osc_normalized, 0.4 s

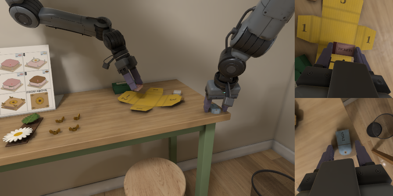R 337 -381 19, 40 14 -91, 34 -94 0, 58. L 358 -49 82, 1 -42 -91, -100 -4 1, 57. Base. Camera -285 -368 310, 85 36 -38, 37 -93 -6

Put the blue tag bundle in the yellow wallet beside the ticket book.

[0.000, 0.000, 0.000, 0.000, 0.000, 0.000, 0.41, 0.001, -0.040, -0.054, 0.000, 0.000, 0.000, -0.09, 0.000, 0.000, 0.000]
